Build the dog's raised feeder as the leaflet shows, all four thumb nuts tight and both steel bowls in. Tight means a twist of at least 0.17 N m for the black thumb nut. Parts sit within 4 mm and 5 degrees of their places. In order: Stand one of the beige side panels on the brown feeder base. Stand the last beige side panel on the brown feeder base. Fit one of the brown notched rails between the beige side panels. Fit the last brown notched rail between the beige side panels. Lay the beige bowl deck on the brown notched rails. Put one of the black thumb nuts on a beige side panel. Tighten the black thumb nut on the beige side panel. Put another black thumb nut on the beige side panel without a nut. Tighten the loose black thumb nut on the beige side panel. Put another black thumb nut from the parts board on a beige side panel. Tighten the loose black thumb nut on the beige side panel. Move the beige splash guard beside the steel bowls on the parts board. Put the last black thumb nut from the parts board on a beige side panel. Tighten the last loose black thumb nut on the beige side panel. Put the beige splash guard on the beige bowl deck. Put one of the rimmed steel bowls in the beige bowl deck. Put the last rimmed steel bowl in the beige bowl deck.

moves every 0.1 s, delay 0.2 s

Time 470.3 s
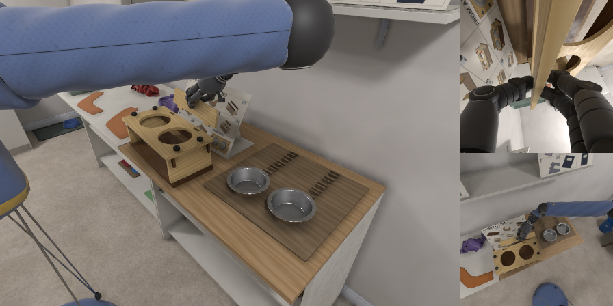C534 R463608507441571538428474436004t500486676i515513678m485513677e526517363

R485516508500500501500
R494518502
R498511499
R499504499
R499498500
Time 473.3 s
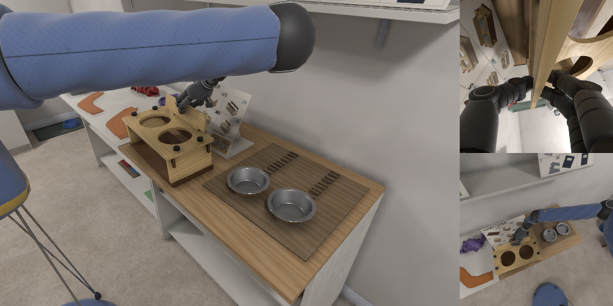C534 R453618513444573539428479434004t500486676i515513678m485512677e523522375

R493499495508500492500
R495500496505500495500
R497501498502500497500
hold
Re500497501
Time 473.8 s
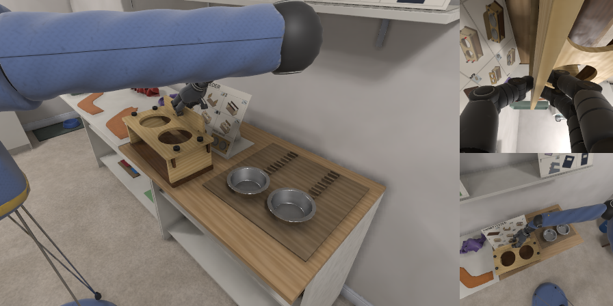C534 R451619511454575547426497433004t500486676i515513678m485512677e524521370

hold
R498498499
hold
hold
R500500500500500501500
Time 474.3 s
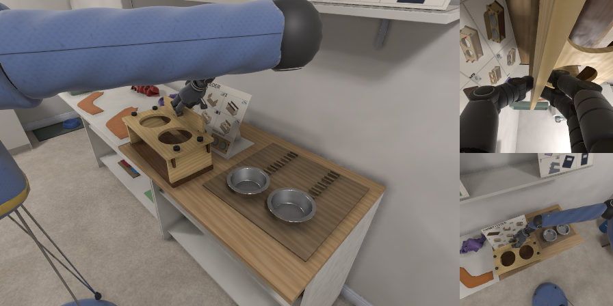C534 R451619511455575547426498433004t500486676i515513678m485512677e524520371

R500501499
R499501499
R498501499
R498501500
R499502500t500517492i500487494m500485493
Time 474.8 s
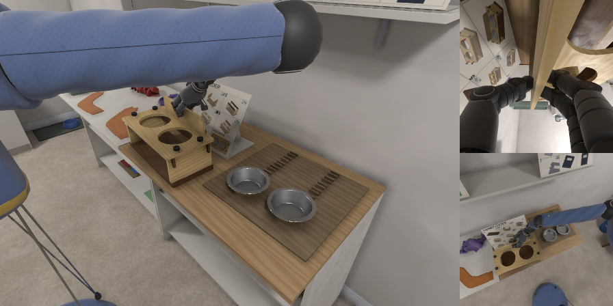C534 R451620511454575547426497433004t500486676i515513678m485512677e524521370

Rt500506498i500495499m500495498
Rt500499500i500501500m500501500
Rt500498500i500502500m500502500
Rt500497500i500503500m500503500
Rt500496500i500504500m500504500
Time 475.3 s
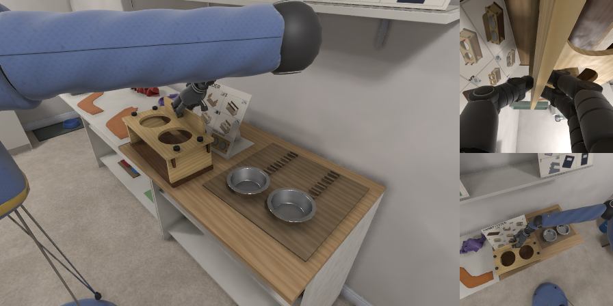C534 R451621511454575548426497433007t500485676i515515678m485514678e524521371

Rt500489500i500511500m500511500
R498498499t500491500i500509499m500509500
hold
Ri500502500
hold
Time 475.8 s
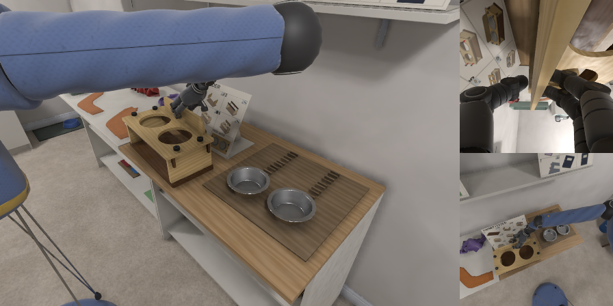C534 R451621511454575547426497433027t500475676i515524678m485524678e524522371

hold
R501486496
R505473491t500495501i500504500m500504500
R511465482502500498500
R517467473504499495500e507480464
R524472462506499491500
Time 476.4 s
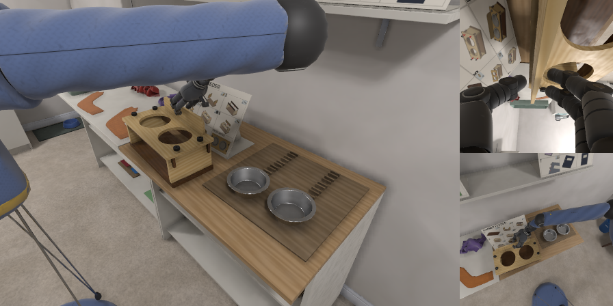C534 R453614508454575548426498433033t500472676i515527678m485527678e525519367

R529481454507499488500
R531492448507499488500
R532497448506499489500e503501434
R533504448504499490500e500504436
R532506449504499490500e497506436
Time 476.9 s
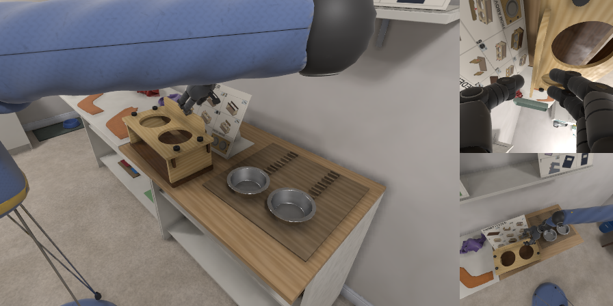C534 R468604486467576556428519433038t500469677i515529678m485529678e529512340

R532509448503499490500
R532511448503499490500
R532513449502499491500
R532514449502499491500
R531515450502499491500
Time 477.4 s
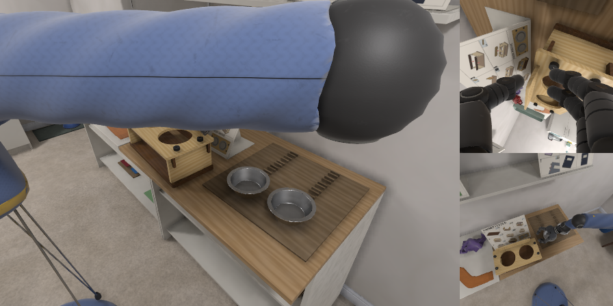C534 R486609458480576562434536434038t500469677i515529678m485529678e527516305

R531516450501500491500
R531516450501500491500
R531517450501499491500
R531518450500499490500
R531519450500500490500
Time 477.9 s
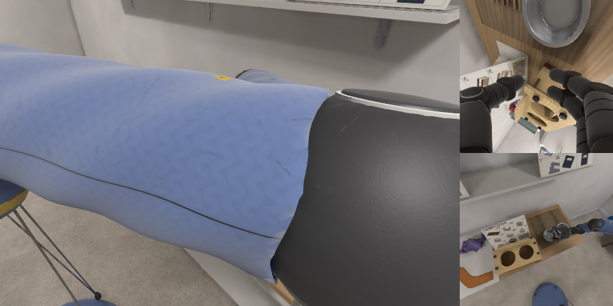C534 R504618432491577564442548434038t500469677i515529678m485529678e517524274

R531518451500500490500e470509454
R531518450499499490500e470511457
R531518450499499489500
R531519450499500489500
R531519450498500488500
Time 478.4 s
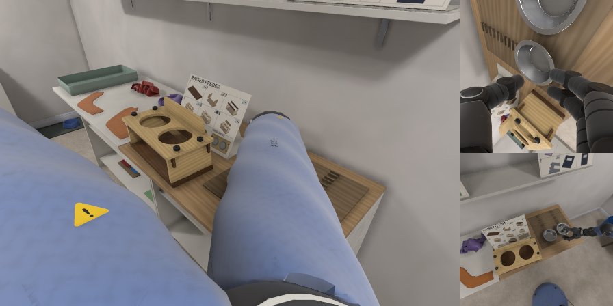C534 R522628405504577564453558433038t500469677i515529678m485529678e503529249

R531519453497499487500e474505471
R529521462496499486500e482505481
R526525474496500488500
R518523493498500492500
R509519507
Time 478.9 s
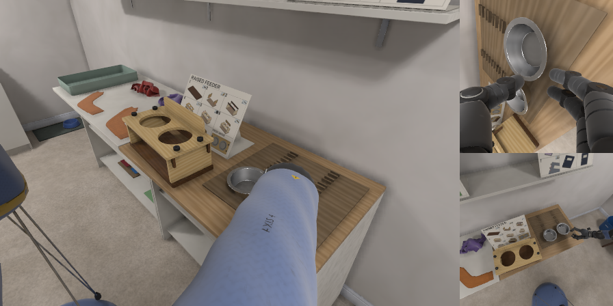C534 R539640382520577561468564430038t500469677i515529678m485529678e489532234

R502510509
hold
hold
hold
hold
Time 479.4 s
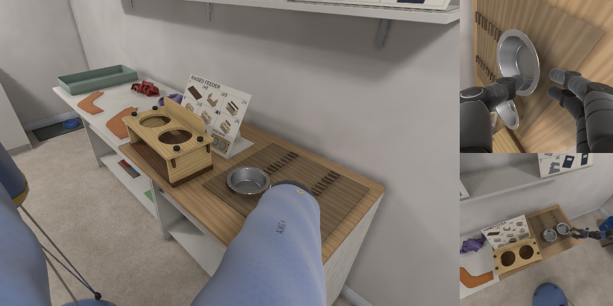C534 R543647382524577560471564429038t500469677i515529678m485529678e493531237

hold
hold
hold
R501505505
R504511510e516494517
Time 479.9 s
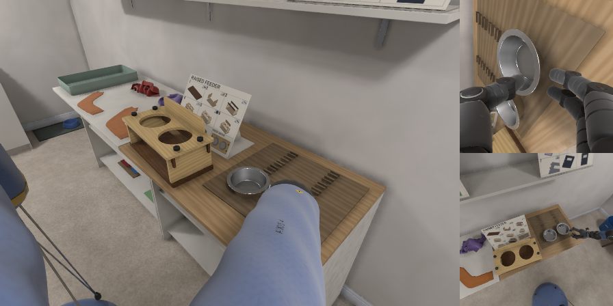C534 R543647383524577560471564429038t500469677i515529678m485529678e493531238

R505515513
R505516514
R505513512499500499500
R503510509
R500505504
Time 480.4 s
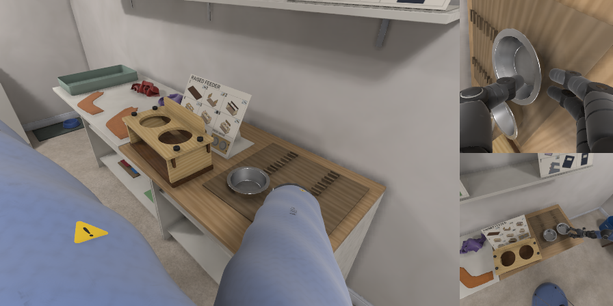C534 R546654388523577560471564429038t500469677i515529678m485529678e500529246

hold
hold
Rt500505500i500496500m500496500
R499498501t500506500i500495500m500495500
Rt500506500i500495500
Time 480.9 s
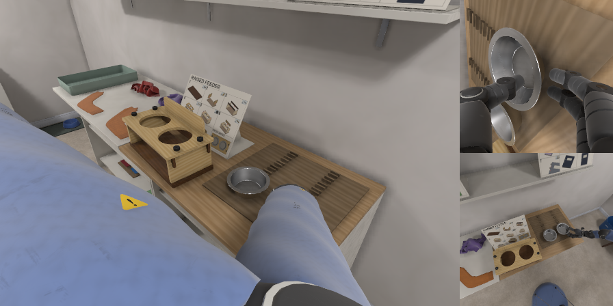C534 R546657390524577559471564428038t500469677i515529678m485529678e503529250

Rt500506500i500495500m500495500
Rt500506500i500495500m500495500
Rt500506500i500495500
Rt500506500i500495500m500495500
Rt500506500i500495500m500495500
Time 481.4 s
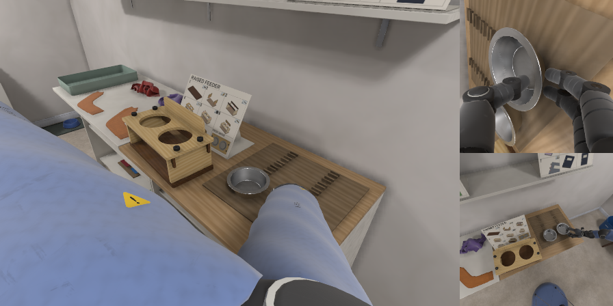C534 R547657390524577559471564428020t500479677i515522678m485522678e503529250

Rt500506500i500495500
Rt500506500i500495500m500495500
Rt500506500i500495500m500495500
Rt500501500i500495500m500495500
Ri500495500m500495500
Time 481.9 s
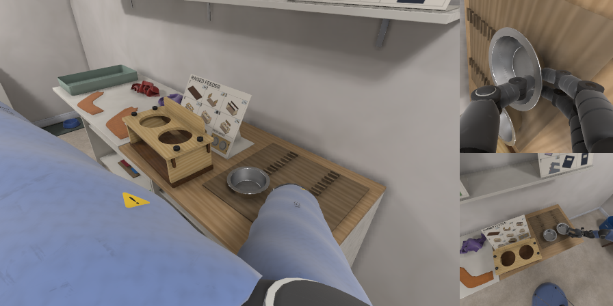C534 R547657390524577559471564428005t500487677i515515678m485515678e503529250

Ri500500499m500495500
Ri500501499m500495500
Rt500507497i500496498m500497498
Rt500516492i500488496m500491495
Rt500517492i500487496m500490495
Rt500513494i500490497m500492496
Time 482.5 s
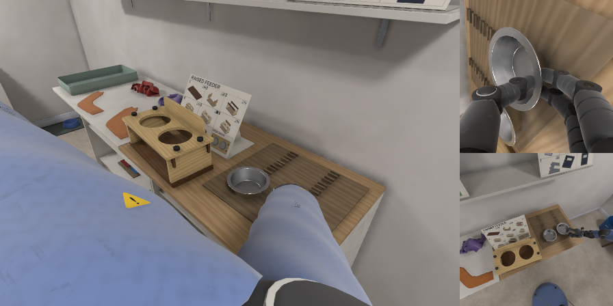C534 R547657390524577559471564428000t500488677i515511677m485510678e503529250

Rt500514494i500489496m500490496
Rt500517492i500487494m500488494
hold
Rm500487494
Rt500517491i500486494
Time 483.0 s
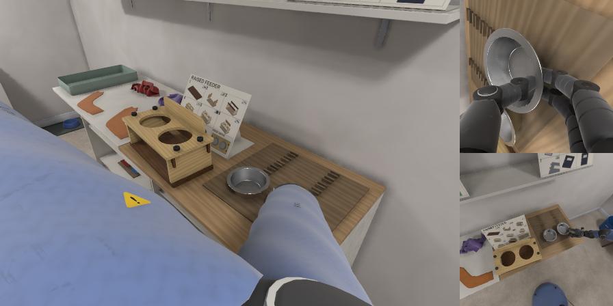C534 R547657390524577559471563428000t500490676i515510677m485510677e503529250

Rt500518491
R498490500i500485494m500486494
R498477500t500519491i500485493
R493464505t500519490m500485494
R483455514t500521489i500483492m500484493
R473454525t500522488i500482491m500482492
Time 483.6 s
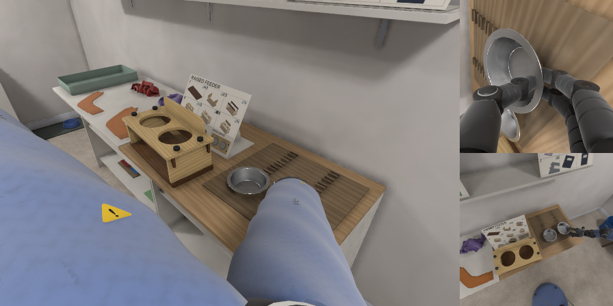C534 R546651390524577559471564428000t500490676i515510677m485510677e502529248

R465458533m500483492
R460463537500498500500
R458466539500496500500
R458467539499493500500
R457468539498490500500
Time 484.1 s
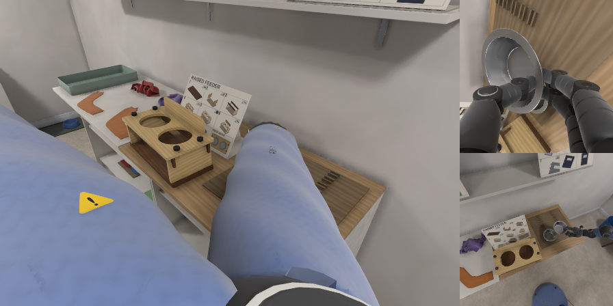C534 R530630405523577559473564428000t500490676i515509677m485509677e503528249

R457469539498489500500
R457471540498488500500
R457472540498488499500e522490543
R457473540498488499500e523485547
R456472541498489500500e521486550
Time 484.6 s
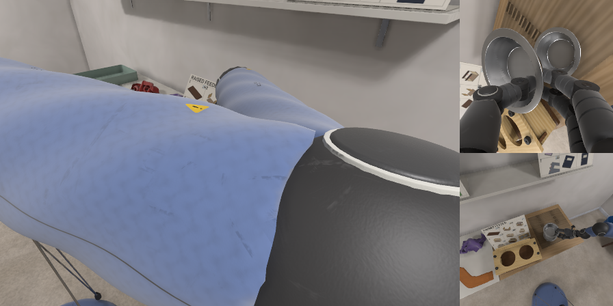C534 R508615426513579560487561422000t500490676i515509677m485509677e513525267

R455474541498489500500e519487553
R455476541498489500500e517485557
R455476541498488499500e514481559
R455478541497488499500e511479561
R454479541497488500500e508481561
